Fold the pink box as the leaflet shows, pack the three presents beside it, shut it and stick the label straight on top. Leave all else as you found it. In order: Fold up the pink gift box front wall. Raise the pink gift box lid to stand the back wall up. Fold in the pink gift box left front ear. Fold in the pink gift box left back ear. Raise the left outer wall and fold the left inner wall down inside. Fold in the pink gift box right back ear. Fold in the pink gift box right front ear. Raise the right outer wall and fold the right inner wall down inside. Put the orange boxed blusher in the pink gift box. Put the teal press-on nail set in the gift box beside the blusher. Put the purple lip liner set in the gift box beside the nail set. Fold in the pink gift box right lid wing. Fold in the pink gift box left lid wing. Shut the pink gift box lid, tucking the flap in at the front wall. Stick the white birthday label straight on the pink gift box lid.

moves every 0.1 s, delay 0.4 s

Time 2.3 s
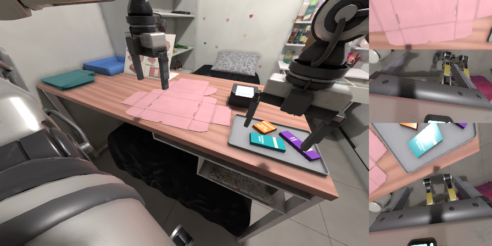C539 R553551304500600500577500436110e594506246 L475536348500600500577500436110e413491313 E539540

hold
R500497500 L500497500
R500490500e500491500 L500490500e500491500
R500482500e500482500 L500482500e500482500
R500477500e500478500 L500477500e500478500
R500476500e499478500 L500476500e501478499
R500479500e500479500 L500479500e501480499
R500483500e500482500 L500483500e499482500
R500489500e502485500 L500489500e498485501
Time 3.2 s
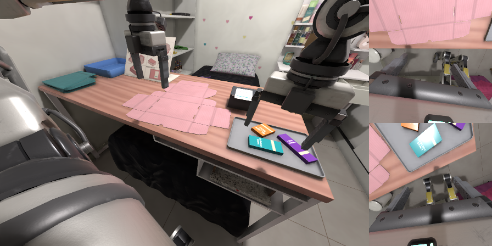C539 R553550304500600500577500436110e594507246 L475535348500600500577500436110e413492313 E539540

hold
hold
hold
hold
hold
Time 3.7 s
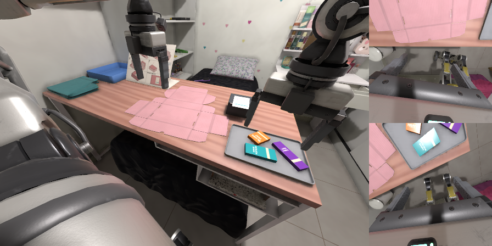C539 R553551304500600500577500436110e594506246 L475536348500600500577500436110e413491313 E539540

L500500500 E493501
E471505
E439510
E408514
E388517
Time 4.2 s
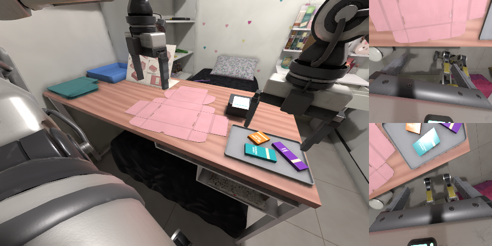C539 R553551305500600500577500436110e594506246 L474536348500600500577500436110e412491312 E539540

E387518
E404515
E437510
hold
hold
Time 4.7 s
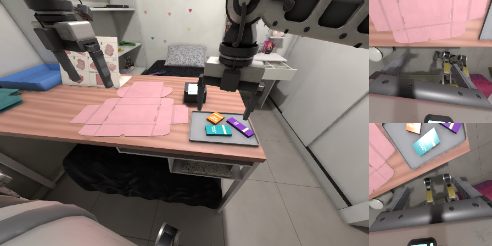C543 R520549320500600500596500471110e581505283 L430535330500600500596500471110e387490273 E516543

hold
hold
hold
hold
hold
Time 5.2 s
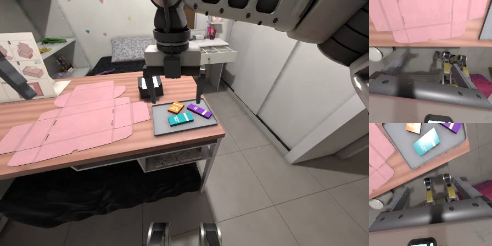C546 R494549323500600500600500499110e563504304 L406534307500600500600500499110e380489240 E500546

B499500503
B498500511
B496500520
B493500529
L499500499 B491500538
R499500499 B489499546
B488499552
B487499559
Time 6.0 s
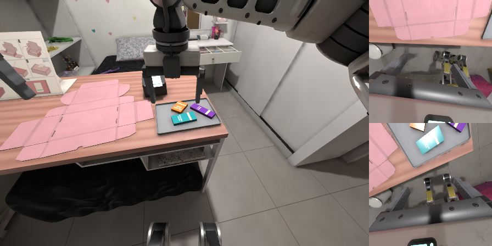C546 R494549323500600500600500499110e564504304 L406534307500600500600500499110e381489242 E500546

B485499565
L499500499 B484499570
B483499574
R499500500 B483499577
B482499579
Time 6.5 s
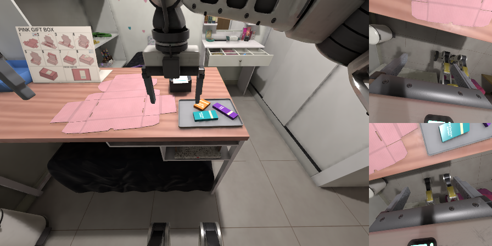C546 R494549323500600500600500499110e565504303 L405534307500600500600500499110e381489244 E500546

B482499580
B482499579
B482499578
B482498577
B483498574
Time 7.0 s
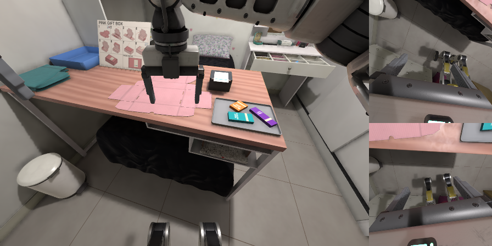C546 R494549323500600500600500499110e563504304 L405534307500600500600500499110e380489240 E500546

B484499569
B485500564
B487499559
R501500500 B489499552
B490500545
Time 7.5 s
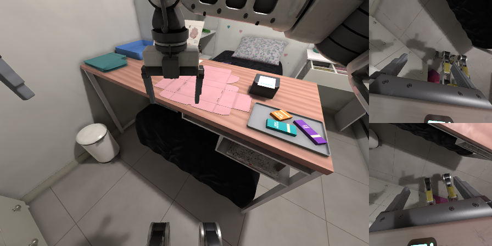C546 R494549323500600500600500499110e565504304 L405534307500600500600500499110e381489244 E500546

L501500501 B491500537
B493500529
R501500500 B496500520
L501500501 B498500510
R501500501 L501500502 B502500505
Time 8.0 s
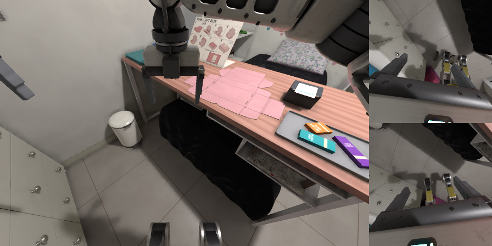C546 R494549323500600500600500499110e564504304 L405534307500600500600500499110e380489242 E500546

L501500501 B510500512
B523500527
L499501501 B535501541
R498501502 L499501501 B545502553
L499501500 B553503562
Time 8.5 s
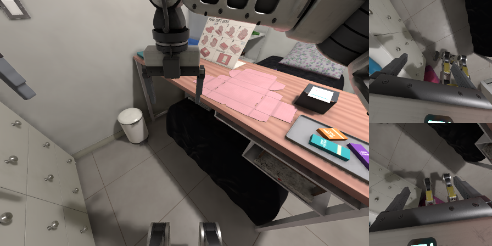C545 R494549323500600500600500499110e563504304 L406534307500600500600500499110e380489241 E500546

R499500500 B558504568
B560504571
L499500500 B559504570
B555503566
B549503558
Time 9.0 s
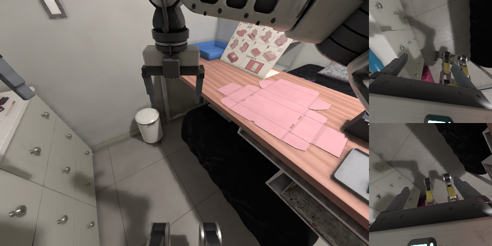C546 R494549323500600500600500499110e565504300 L406534307500600500600500499110e381489240 E500546

B541502549
B531502537
B518501522
L501499499 B508500507
R502499498 L502499499 B508500492
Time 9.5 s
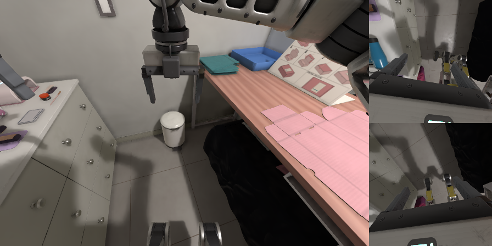C546 R494549323500600500600500499110e563504304 L405534307500600500600500499110e380489240 E500546

B519499478
B534499466
R501502504 L501501504 B546498456
B555498448
L501500501 B559497442
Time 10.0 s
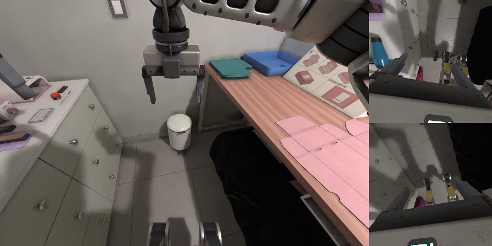C545 R494548323500600500600500499110e563504305 L406534307500600501600500499110e380489241 E500546

B560497441
R501500500 B558497443
B553497448
B544497456
B533498467
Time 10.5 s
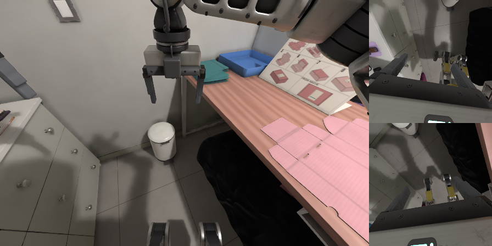C546 R494549323500600500600500499110e562504302 L406534307500600500600500499110e380489234 E500546

R499499498 B520500479
B507500491
L498500497 B500500493
L499499498 B499500485
R500500500 B499500472
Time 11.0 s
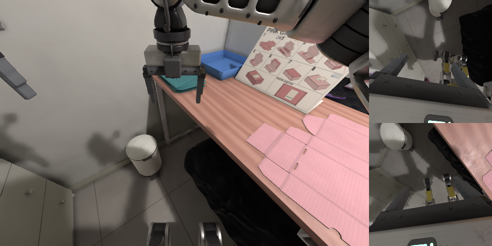C546 R494549323500600500600500499110e563504303 L406534307500600500600500499110e380488238 E500546

R501501501 L501500502 B500500460
B500500451
L501500500 B500500443
B500500435
L501500501 B500501430
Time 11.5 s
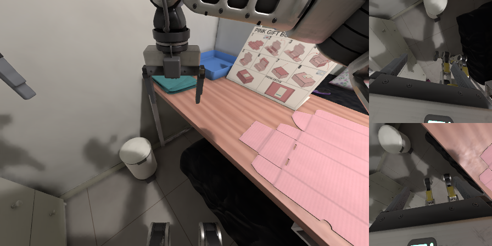C546 R494549323500600500600500499110e562504305 L406534307500600500600500499110e380489238 E500546

R501500500 B500501426
L500500500 B500500424
B500500423
B499500424
B499500427
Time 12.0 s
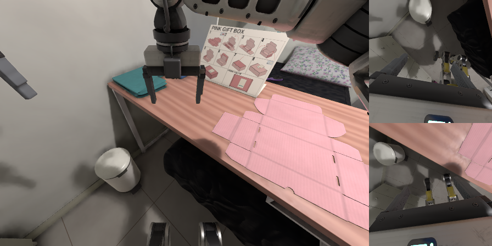C546 R494549323500600500600500499110e561504306 L406534308500600500600500499110e380488237 E500546

B499500431
B500500437
B500500445
B500500454
R499500500 L499500499 B500500464
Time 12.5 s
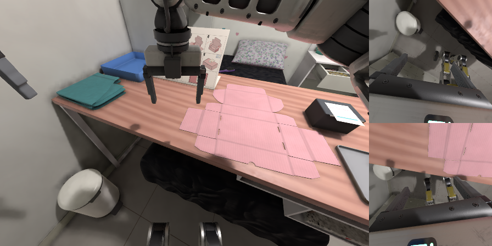C546 R494549323500600500600500499110e561504306 L406534308500600500600500499110e380488238 E500546

B500500474
R499500500 B500500485
R499500500 L499500499
hold
hold
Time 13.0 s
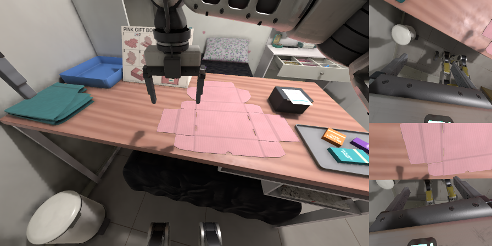C546 R494549323500600500600500499110e563504304 L406534307500600500600500499110e381489241 E500546

hold
hold
hold
L498501499500499499500
L496502497500497498500
L494503496501495497500
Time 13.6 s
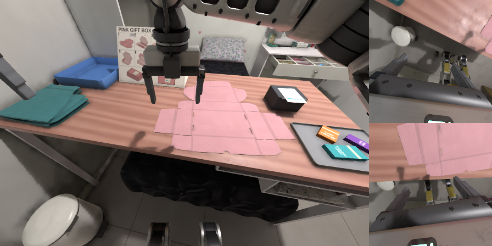C546 R494549323500600500600500499110e563504304 L406534307500600500600500499110e380489240 E500546

L492504495501494496500
L491505494501492496500e493513491
L491507494500491494500e493515490
L493510494500491493500
L494512495500491492500
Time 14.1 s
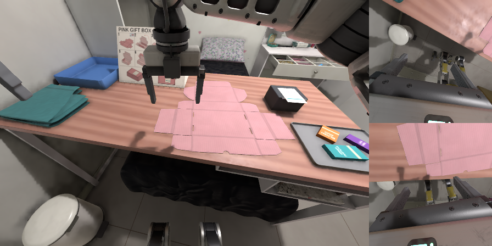C546 R494549323500600500600500499110e563504304 L403535306505600501600495506110e378493238 E500546

L497514496500492491500
L501515498499492491500e490531498
L505517500498493491500e492531504
L509518503498495491500e493533506
L513518506498497491500e494535512
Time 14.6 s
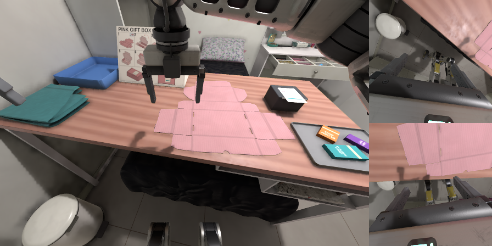C546 R494549323500600500600500499110e563504304 L400540303517599503596483521110e374502234 E500546

L518518510498500492500e497532518
L522519514498502494500e500531524
Re500500500 L525518517498504496500e502527529
L527516519499506499500e504521532
L531514522500508501500e508518539
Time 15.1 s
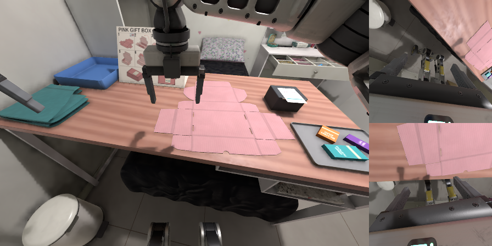C546 R494549323500600500600500499110e563504304 L405550305534594502589467531110e370520236 E500546

L533512522501509503500e510513538
L532508521502509506500e512504538
L531505520503510508500e513499536
L529502518503510508500e515494535
L527500516504509509500e516491532
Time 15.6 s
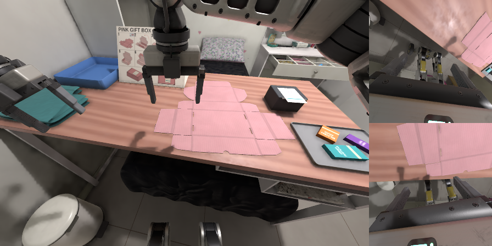C546 R494549323500600500600500499110e563504304 L420559315536593496591465522110e372534253 E500546

L524499515505508510500e516488529
L521498513505507510500e514487523
L517496511504506509500e514487521
Re499499500 L514496509504505509500e513486517
L510497507504504508500e511488513
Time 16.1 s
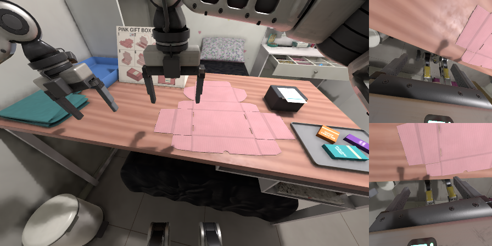C546 R494549323500600500600500499110e563504304 L437560325518598497598482501110e382531277 E500546

L508496506503503506500e508489509
L505497504502502504500
L503499503502501502500
L501500501501501501500
hold
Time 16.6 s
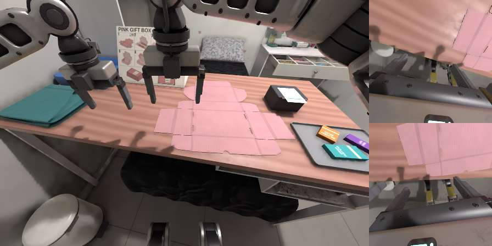C546 R494549323500600500600500499110e563504304 L444558330503600503600497492110e388525284 E500546

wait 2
R499500500
R498500498499500502500
R495500496498501504500
R493500494496501506500e503501500
R490499491495502508500e505499499
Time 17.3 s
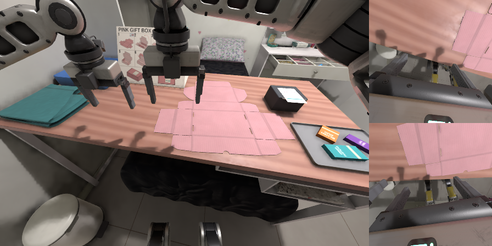C546 R494549323500600500600500499110e563504304 L445558331500600505599500490110e390524286 E500546

R487498489494503511500e507500499
R484497487492503513500e508501499
R482494485490504515500e509501499
R480490484489506517500e511502499
R478486483487507518500e512503499
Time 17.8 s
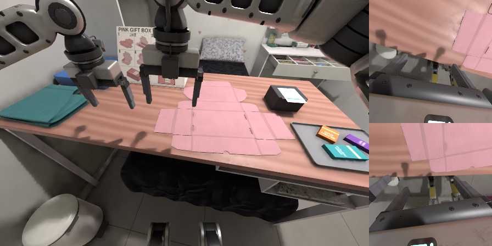C546 R491549320491599495600509497110e565504304 L445558331500600505599500490110e390524286 E500546

R477481483485508520500e513503498
R476475484484511521500e515503497
R477470486482513522500e516503497
R479464490480514523500e518503496
R482460496478516523500e517504496
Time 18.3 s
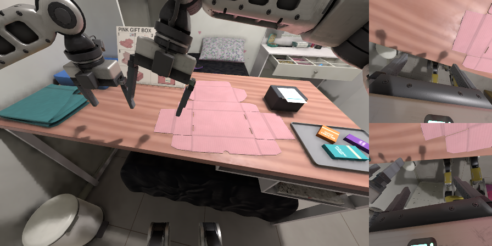C546 R480544312461590479592536483110e570505304 L445558331500600505599500490110e390524286 E500546

R485455502477518523500e518505495
R489452510475520523500e517505495
R495452519473521523500e518505494
R502454527471523522500e519506493
R509458536469525520500e520506492
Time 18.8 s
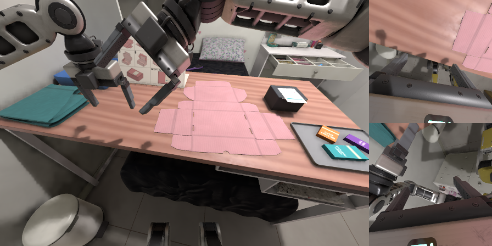C546 R468526306422555468562557446110e579507301 L445558331500600505599500490110e390524286 E500546

R516464543466526519500e519506492
R522474549462527519500e518507492
R527485552457527518500
R531496553450526518500
R532508551443524520500
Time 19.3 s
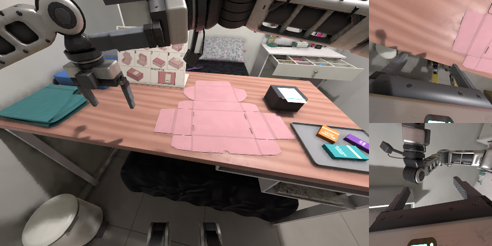C546 R467501318400505493508531405110e589509298 L445558331500600505599500490110e390524286 E500546

R532522546439523522500
R532534538437523523500
R532545527437524523500
R532552515439525521500
R532557504442527519500e503503498
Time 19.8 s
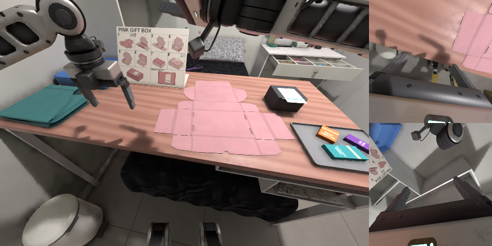C546 R483495346413489548466442426110e597512293 L445558331500600505599500490110e389524286 E500546

R533557494445529516500
R535553487450530513500
R538546485455531511500
R541540484461533509500
R542534484466534506500e508505495
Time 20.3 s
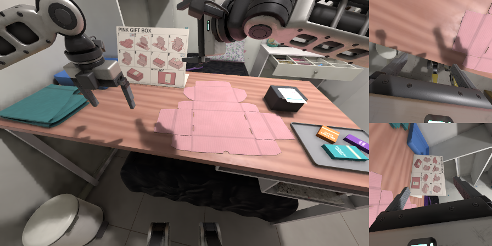C546 R501520358440534573496408539110e600515292 L445558331500600505599500490110e389524286 E500546

R542528484470533504500e508507495
R541523484474532503500e507507495 L500500500
R539519483477531502500e506506495
R535515482479528500500e506504495
R531512482482526499500e505505496
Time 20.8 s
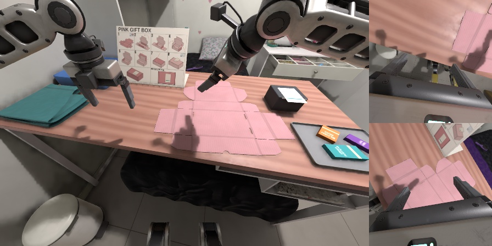C546 R522545349468578554552467579110e603518290 L445558331500600505599500490110e390524286 E500546

R527510483485523499500e506505495
R524508484486520498500e506504495
R521506485488518497500e502503498
R518504487490515497500
R514502489492512498500
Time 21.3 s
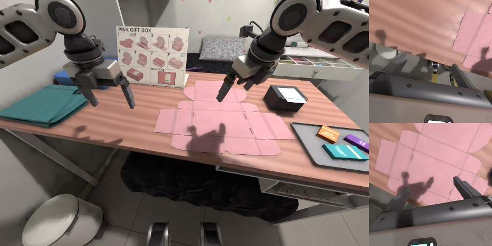C546 R544555338490596526591499541110e608522286 L445558331500600505599500490110e390523286 E500546

R511501491494509498500
R507501494496506499500
R504501497498504499500
hold
R500500499
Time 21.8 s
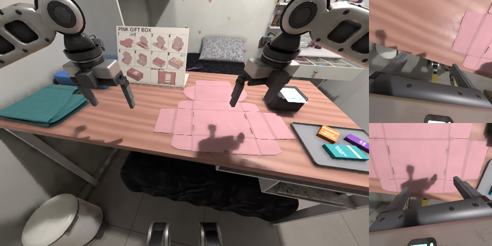C546 R553557332498600509599501514110e609522285 L445558331500600505599500490110e390523286 E500546

hold
hold
R497505507502492502493 L513502499500507500500
R495510513504485504487 L525504497500515500500
R494512515505483505500 L530504496500518500500
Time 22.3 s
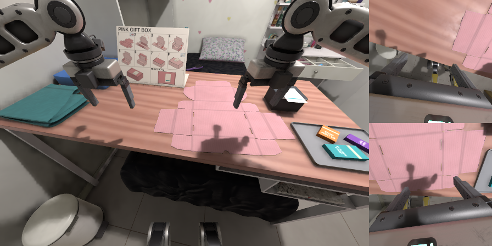C546 R555558330500600505600499507110e610522284 L445558331500600505599500490110e390523286 E500546

R494512514505483506493 L530504496500519500500e514498513
R494511514505483506500 L529504496500519500500
R494512514505483505494 L529504496500518500500
R493512514505482505500 L530505497500518500500
R493511513505482505493 L530505497500518500500
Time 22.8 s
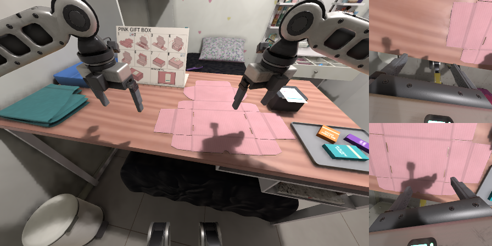C546 R553562335493599510596504529090e611526284 L456559329501600505595500469110e396524292 E500546

R494512513505483505500 L529505496500518500500
R494513512505483505493 L529505496500518499500
R494513511505483505500 L529506496500518499500
R494514510505483505494 L530507496500518500500
R495515509505483505500 L531508496500518501500
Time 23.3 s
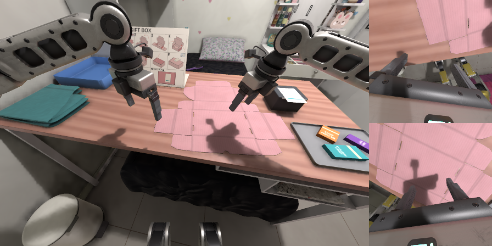C546 R550568342480597514582509556077e611530284 L470561327502600505580501440110e404524298 E500546

R495515508505483505493 L532509496501518502500
R496516506505482505500 L532510496501518502500
R496517504505482505494 L532511496501518501500e527501508
R497517503505483505500 L532512496501518501500e529500507
R497516502505483505500 L533513496501518501500
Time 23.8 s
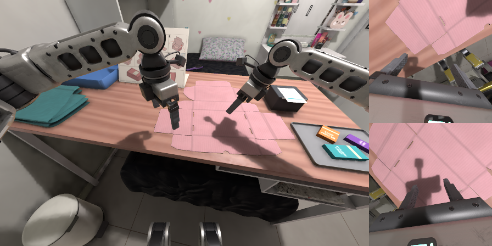C546 R547576348465593514556509582057e610537284 L489565325503600503552501414110e420526306 E500546

R498515500505483505500 L533516496501518501500
R499513500505484505500 L532518496501518502500
R499511499504487504500 L532519496501518502500
R499509499502491502500 L530521496501516501500
R499507500 L518522497500510500500
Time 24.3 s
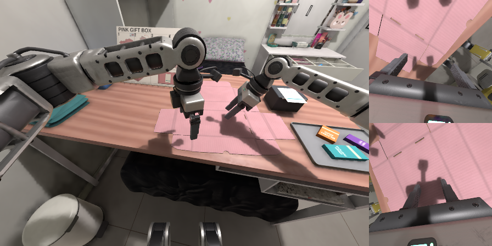C546 R545585350453588509528505596051e609542284 L505572322501600504522504403110e433527309 E500546

R500506500 L506521499
R500506500500500500500 L500513501
R501505500
L500500500
hold
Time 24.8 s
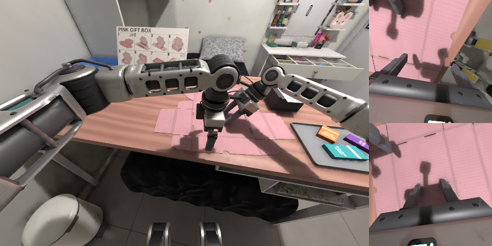C546 R544590350447585504508500600051e607546284 L520583320500600505493505400110e448532310 E500546

hold
R501510500 L500511502
R501514500500500499500 L499521503
R501515500 L499519504
L500511506
L501505508
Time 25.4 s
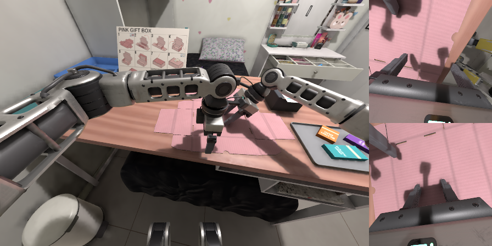C546 R544591350446584504507500600051e608546284 L521586320500600505493505400110e449534310 E500546

L501503511501500500500
L501503511
L501502509
L500500507
L500496507
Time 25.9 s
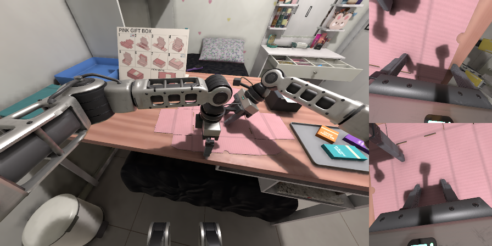C545 R545591351446584505507499600051e608547285 L520593322500600504492504400110e449538310 E500546

L501491507
L501488507e499489501
L502486508
L502485510
L502484511
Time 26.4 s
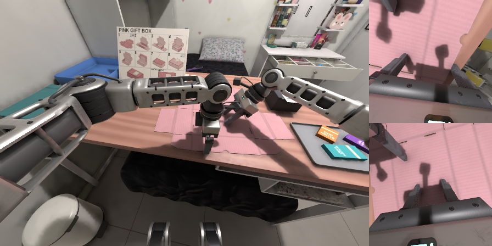C545 R545591351446584505508499600051e608547284 L520592324500600504492504400110e449537310 E500546

L501487509
L501488510
L501490510
L501491510
L501491510
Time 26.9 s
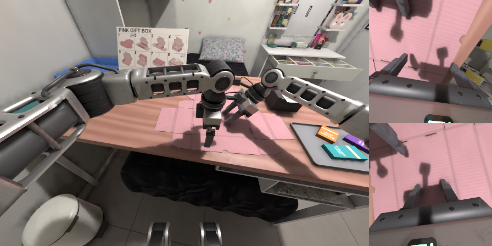C545 R545591351446584505508499600051e607547284 L521585327500600505492505400110e450533310 E500546

L500492505
L500494498501500500500
L499499485507500500500
L498505474513500499500
L498510476516500499500
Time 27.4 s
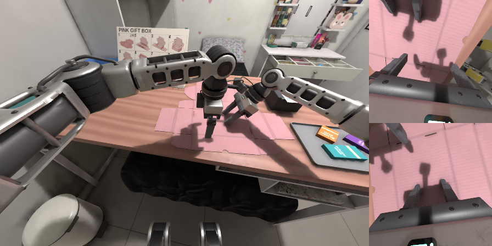C545 R545591351446584505508499600051e607547284 L521579332500600505493505400110e452530310 E500546

L499514484517500499500
L500516492516500499500e500498501
L501515499514500499500
L501508509509500500500
L501499516
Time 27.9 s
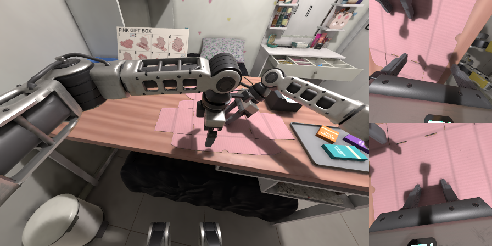C545 R545591351446584505508499600051e608547284 L520580323502597523493523403110e447529310 E500546

L501487519
L502478519
L502477524
L502481531
L502489534
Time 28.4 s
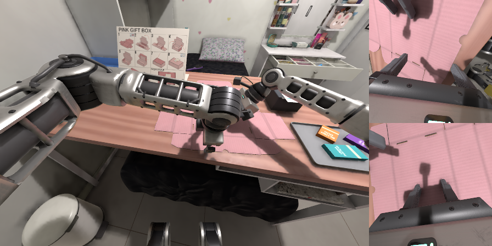C545 R545591351446584505508499600051e607546284 L520584324503590543493543410110e448528310 E500546

L503497534
L502505532
L501510527
L501508516
L501503504
